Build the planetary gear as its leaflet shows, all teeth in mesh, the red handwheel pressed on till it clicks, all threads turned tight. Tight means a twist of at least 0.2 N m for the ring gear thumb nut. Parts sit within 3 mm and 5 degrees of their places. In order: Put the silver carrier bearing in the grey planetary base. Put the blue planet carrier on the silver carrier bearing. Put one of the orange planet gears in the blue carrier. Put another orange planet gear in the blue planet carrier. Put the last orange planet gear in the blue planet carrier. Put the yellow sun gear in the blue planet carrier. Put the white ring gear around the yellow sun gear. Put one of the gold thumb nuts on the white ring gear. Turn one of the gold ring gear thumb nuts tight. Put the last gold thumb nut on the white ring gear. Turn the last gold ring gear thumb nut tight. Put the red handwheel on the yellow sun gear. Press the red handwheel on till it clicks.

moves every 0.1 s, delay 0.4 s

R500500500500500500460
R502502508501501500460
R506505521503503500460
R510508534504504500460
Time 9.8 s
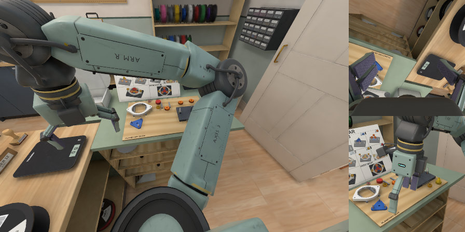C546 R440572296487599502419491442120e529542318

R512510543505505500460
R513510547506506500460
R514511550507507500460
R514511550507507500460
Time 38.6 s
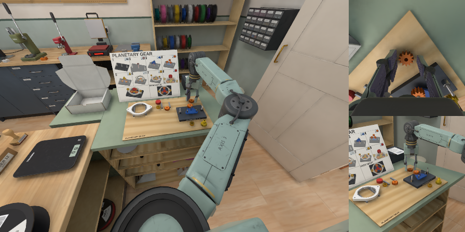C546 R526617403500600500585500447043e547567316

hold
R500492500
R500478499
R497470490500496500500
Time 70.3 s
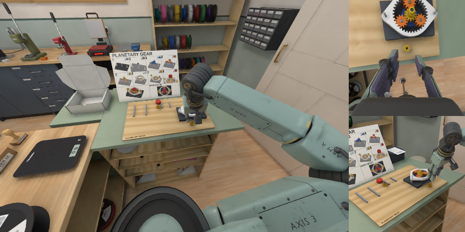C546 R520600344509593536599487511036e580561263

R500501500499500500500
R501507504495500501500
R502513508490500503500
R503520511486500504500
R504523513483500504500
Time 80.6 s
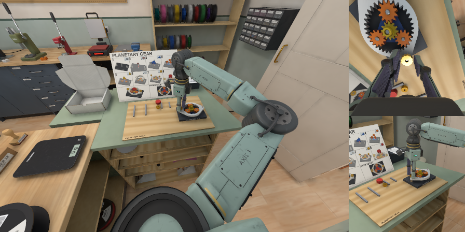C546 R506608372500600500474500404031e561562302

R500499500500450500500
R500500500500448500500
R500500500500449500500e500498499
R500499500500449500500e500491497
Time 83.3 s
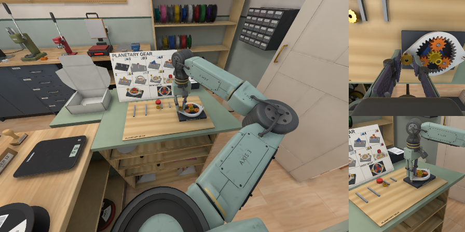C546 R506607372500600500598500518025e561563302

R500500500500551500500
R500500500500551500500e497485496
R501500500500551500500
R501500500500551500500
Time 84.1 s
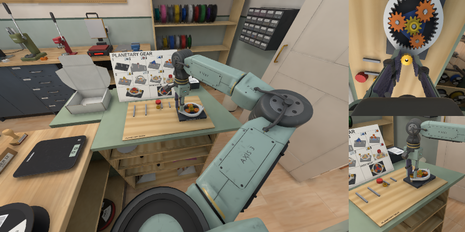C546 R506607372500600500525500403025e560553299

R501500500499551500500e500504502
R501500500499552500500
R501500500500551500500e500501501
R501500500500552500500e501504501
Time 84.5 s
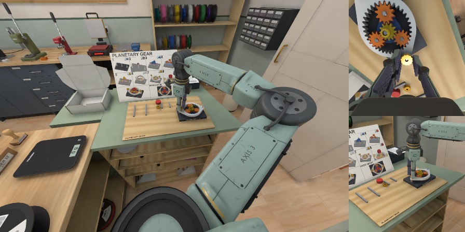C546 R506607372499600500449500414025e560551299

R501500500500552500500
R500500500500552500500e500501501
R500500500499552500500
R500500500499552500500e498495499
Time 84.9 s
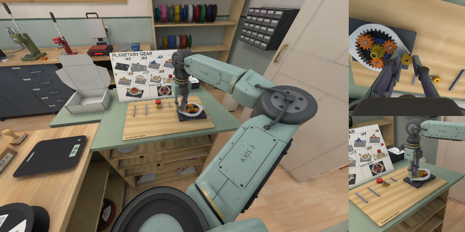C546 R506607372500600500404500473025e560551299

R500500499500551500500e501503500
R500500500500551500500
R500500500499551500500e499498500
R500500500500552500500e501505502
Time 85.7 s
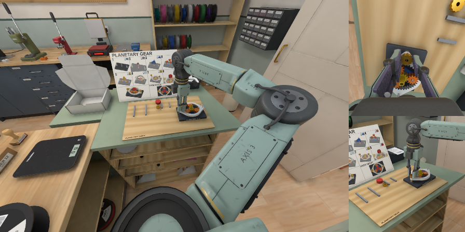C546 R506607372500600500474500597025e559550299

hold
hold
R500500500500496500500
R500500500500478500500
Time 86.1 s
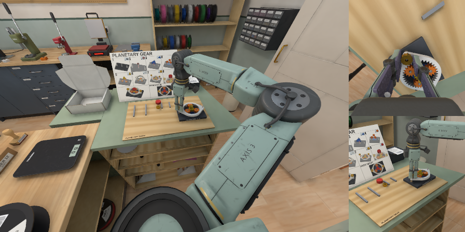C546 R506607372500600500548500588026e559547298

R500500500500459500500
R500500500500450500500
R500500500500448500500
R500501500500448500500
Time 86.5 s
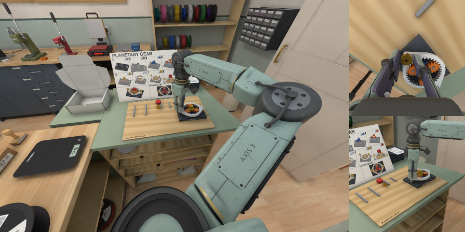C546 R506607372500600500553500585031e559548298

R500500500500450500500
R500500500500449500500
R499500500500449500500
R500501500500450500500e502515504
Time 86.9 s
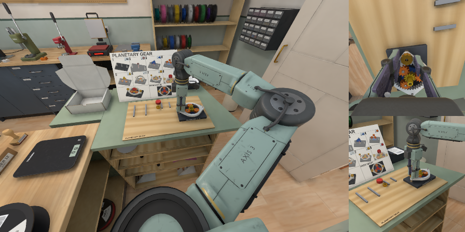C546 R506607372500600500487500599031e560553299

R500500500500448500500
R500500500500448500500
R499500500501448500500
R500500500501449500500e500500500
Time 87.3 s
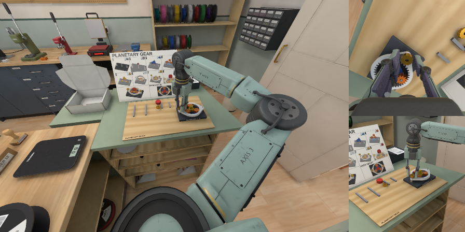C546 R506608372500600500421500562031e561558301

R501500500500449500500e499494499
R501500500500449500500
R500500500500449500500
R500500500500449500500e500503501
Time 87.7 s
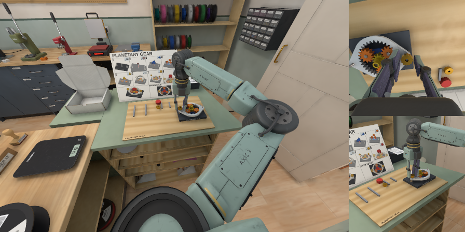C546 R506608372500600500401500488031e561563302

R500500500500449500500e500494498
R500500500500448500500
R500500500500448500500
R500501500500450500500e500503501
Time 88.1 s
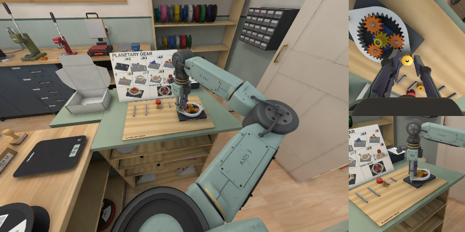C546 R506607372500600500438500421031e561563302

R500500500500449500500e500492497
R500499499500449500500
R500499500501448500500
R500501500500449500500e501504500
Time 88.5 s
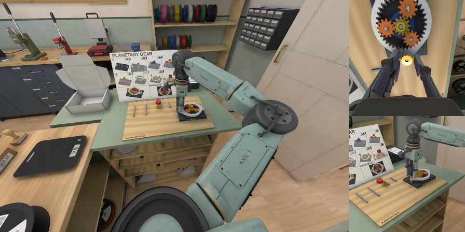C546 R506608372500600500511500401031e561563302

R500500500500449500500e499493499
R500500500500448500500
R500500500500453500500
R500501500500470500500
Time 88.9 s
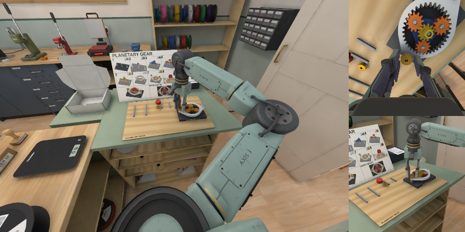C546 R506607372500600500578500438031e561563302

R500500500500490500500
hold
R500500500500500500490
hold
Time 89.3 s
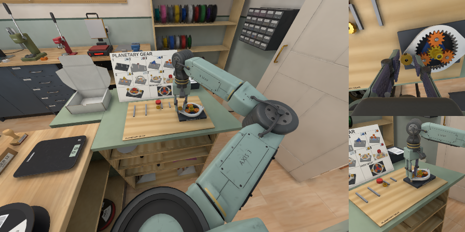C546 R506608372500600500600500509031e561563302

hold
hold
hold
R500500500500500500493
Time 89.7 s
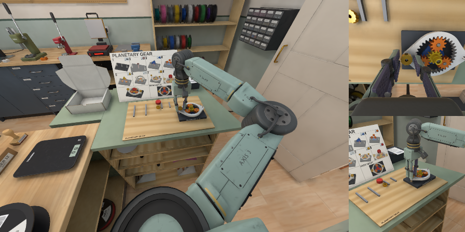C546 R506608372500600500598500518030e561564302

R500500500500500500504
hold
hold
hold
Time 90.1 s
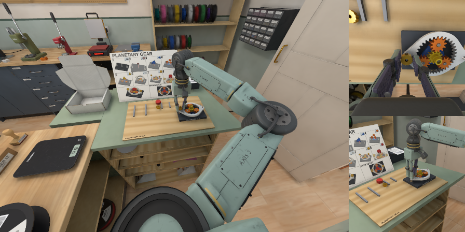C546 R506608372500600500598500518025e562564302

hold
hold
hold
hold
hold
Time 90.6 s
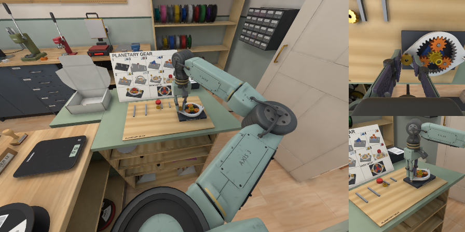C546 R506608372500600500598500518024e561564302

R500500500500522500500
R500500500500544500500
R500500500500550500500
R500500500500550500500e498486497
R500500500500551500500
R500500500500551500500
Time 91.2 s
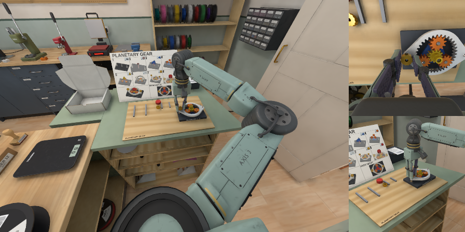C546 R506608372500600500600500504025e561563302

R500500501500552500500
R500500501500552500500
R501500500500552500500
R501500500500551500500
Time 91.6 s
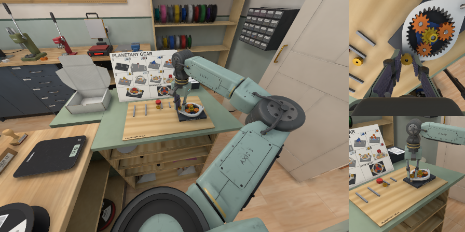C546 R506608372500600500575500434025e561558301

R501500500500551500500e498494499
R501500500500551500500e500501501
R501500500499551500500
R501500500499552500500e499499500
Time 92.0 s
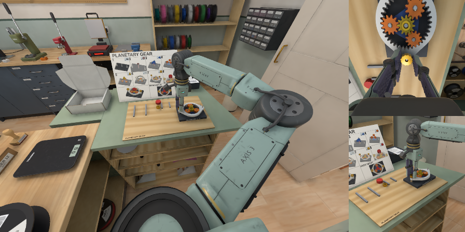C546 R506608372500600500505500400025e560553299

R501500500500552500500e500503501
R501500500500552500500
R501500500500551500500e501503501
R501500500500551500500
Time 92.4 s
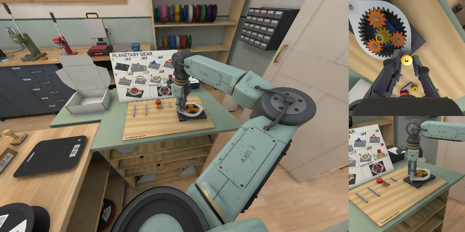C546 R506608372500600500434500425025e560551299

R501500500499551500500e498495499
R500500500499550500500e500503501
R500500499500551500500e501503501
R500500499500552500500e500498499
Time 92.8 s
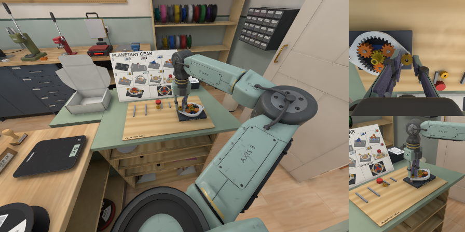C546 R506608372500600500400500494025e560551299

R500500499500552500500e500501501
R500500500500551500500
R500500500500551500500e499496499
R500500500500552500500e501504501
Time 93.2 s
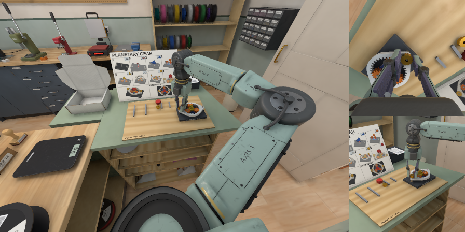C546 R506608372500600500424500565025e560551299

R500500500500551500500
R500500500500549500510
R500500500500529500506
R500500500500510500500
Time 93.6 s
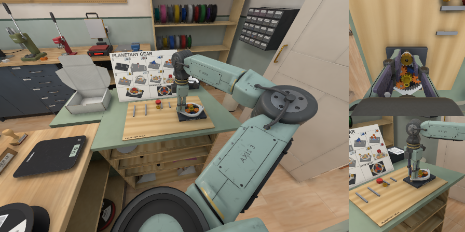C546 R506608372500600500493500600025e559550299

R500500500
R500499500500496500500
R500500500500478500500e503510503
R500500500500459500500
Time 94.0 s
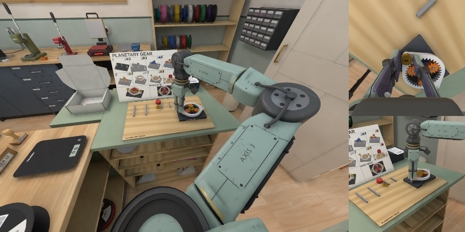C546 R506608372500600500554500584031e559548298

R500500500500450500500
R500500500500449500500
R500500500500448500500
R500501500500448500500
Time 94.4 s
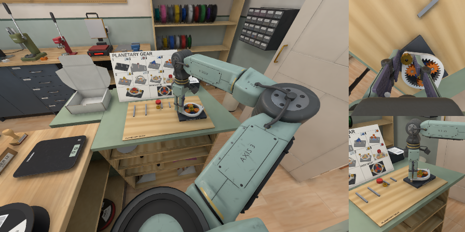C546 R506608372500600500543500590031e559550299

R500500500500450500500
R499500500500450500500
R499500500500449500500
R500500500500449500500e501513504
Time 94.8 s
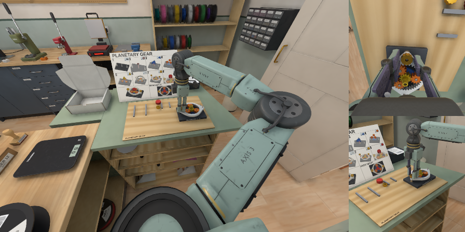C546 R506608372500600500468500595031e561555300

R501500500500450500500
R500500500500448500500
R500500500500449500500e499494499
R500500500500449500500
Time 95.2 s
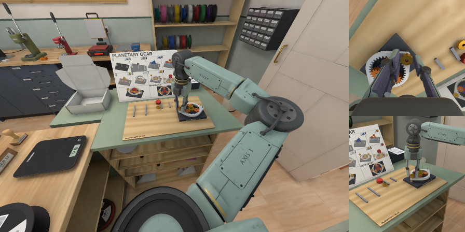C546 R506608372500600500410500545031e561560301

R501500500501449500500
R500501500500448500500
R500500500500449500500e499495499
R499500500500450500500
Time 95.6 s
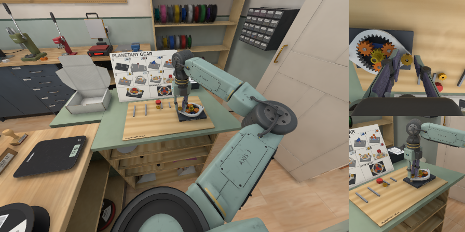C546 R506608372500600500405499469031e561562302

R500499500500448500500
R500500500500449500500
R500500500500449500500e500493498
R500500500500448500500
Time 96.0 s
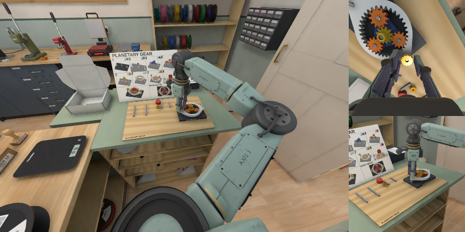C546 R506608372500600500453500412031e561563302

R500500500500448500500e501501499
R500501500500449500500
R500500500500449500500e500495498
R500500500500450500500
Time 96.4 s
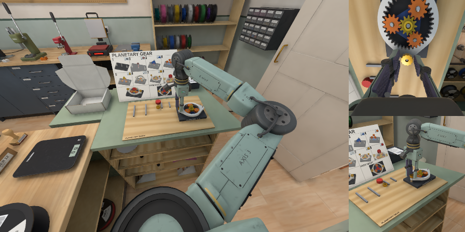C546 R506608372500600500529500404031e561563302

R500499500500449500500e500501500
R500500500500453500500
R500500500500471500500
R500500500500490500500
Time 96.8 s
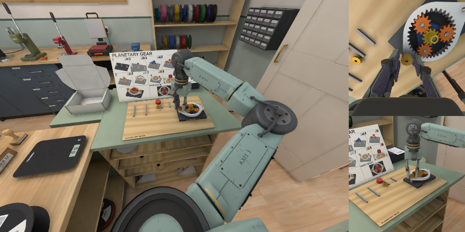C546 R506608372500600500588500453031e561562302

hold
R500500500500500500490
hold
hold
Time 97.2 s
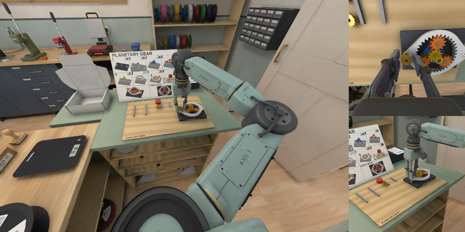C546 R506607372500600500599500515031e561564302

hold
hold
R500500500500501500493
R500500500500501500504
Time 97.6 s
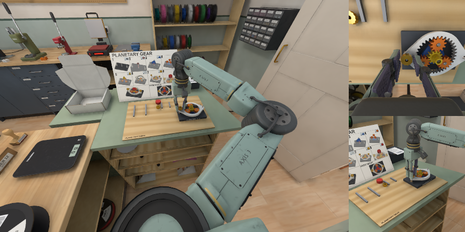C546 R506607372500600500599500517026e561564302

R500500500500500500500
hold
hold
hold
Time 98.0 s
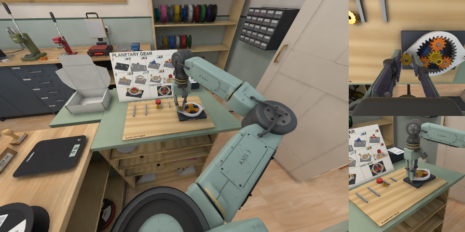C546 R506607372500600500599500516025e561564302

hold
R500500500500521500500
R500500500500543500500
R500500500500550500500
R500500500500550500500
R500500500500551500500
R500500500500551500500
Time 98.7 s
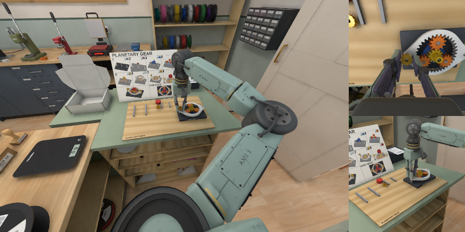C546 R506607372500600500600500503024e561563302

R500500500500552500500
R500500500500552500500
R500500500500552500500
R500500500500551500500
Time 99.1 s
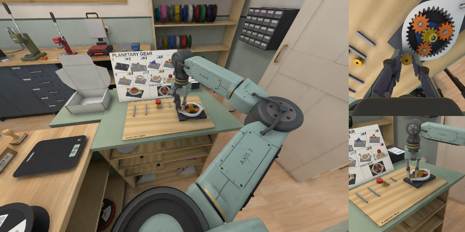C546 R506607372500600500574500433024e561559301

R501500500500551500500
R501500500500550500500e500497499
R501500500500552500500
R500500500500552500500e498494499
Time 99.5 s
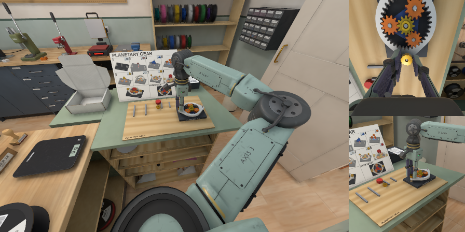C546 R506608372500600500505500400024e560554300

R500500500500551500500e501504501
R501500500500550500500
R501500500500550500500e499498500
R501500500500551500500e501505501
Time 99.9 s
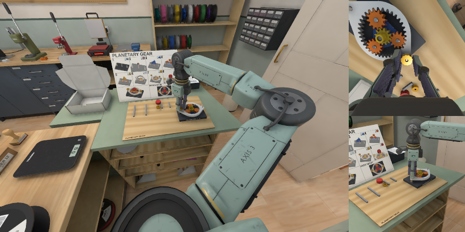C546 R506608372500600500433500426024e560551299

R500500500500552500500
R500500500500551500500e499496499
R500500500500551500500e501503501
R501500500500551500500
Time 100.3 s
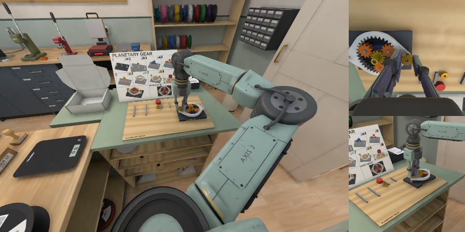C546 R506608372500600500400500493024e560551299

R500500500500551500500e499496499
R500500500500551500500e501503500
R500500500500552500500
R500500500500551500500
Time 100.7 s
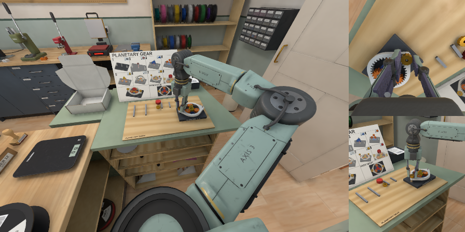C546 R506608372500600500425500566024e560552299

R500500500500551500500e497489497
R500500500500548500510
R500500500500529500506
hold
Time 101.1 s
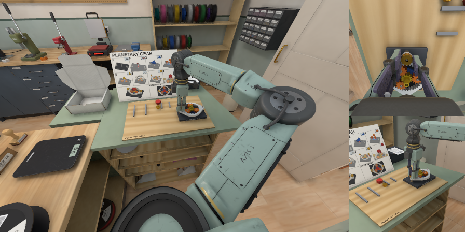C546 R506608372500600500493500600024e559550299

hold
R500500500500496500500
R500500500500477500500
R500500500500456500500
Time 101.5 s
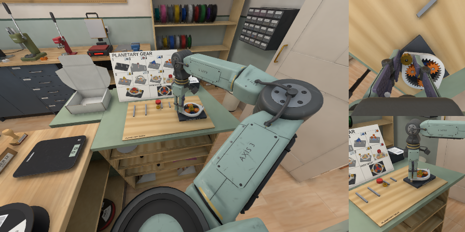C546 R506608372500600500554500584032e558546298

R500500500500447500500
R500500500500445500500
R500500500500446500500
R500501500500446500500
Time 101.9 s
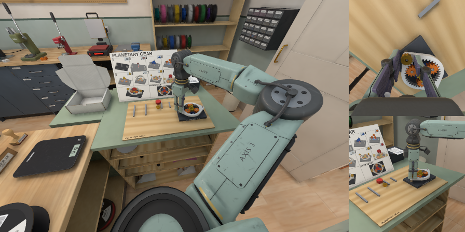C546 R506608372500600500542500591031e558547298

R500500500500445500500
R500500500500445500500
R500500500500445500500
R500501500500445500500e502515504
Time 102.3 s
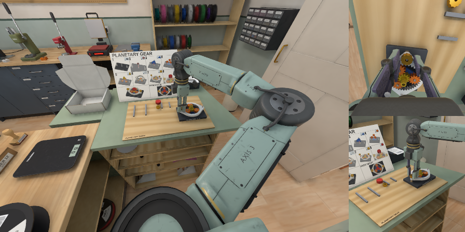C546 R506608372500600500462500593031e560553299

R499500500500446500500
R500500500500445500500
R500500500500445500500
R500500500500445500500e500498499
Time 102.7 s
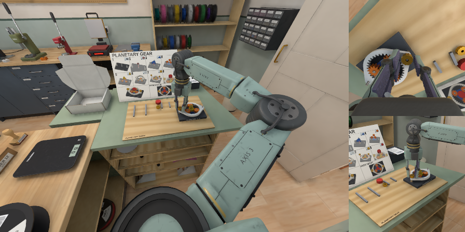C546 R506608372500600500406500534031e561558301

R500500500500445500500
R501500500500446500500
R500501500500445500500e500502501
R500500500500446500500e500491497
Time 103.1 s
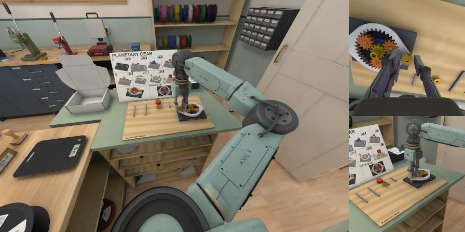C546 R506608372500600500411500453031e561563302

R500499500500445500500
R500500500500445500500
R500501500500445500500e501506501
R500500500500444500500e500494498
